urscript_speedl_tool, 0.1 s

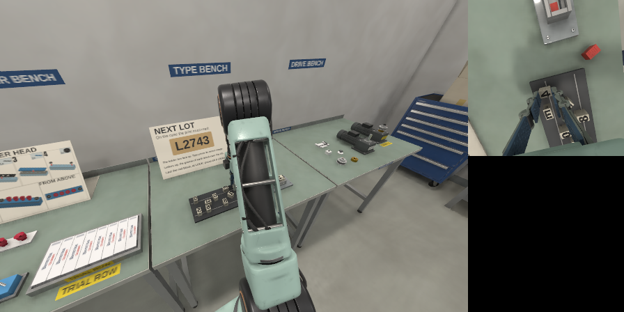R 2 589 575, 0 100 1, 42 1 -91, 27. Base. Camera 633, 0 58 82, 100 0 0

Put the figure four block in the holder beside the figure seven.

speedl(in_tool([0.000, -0.002, -0.060, 0.00, 0.00, 0.00]), a=5)
rq_move(221)
set_base([0.000, 0.000, 0.00])
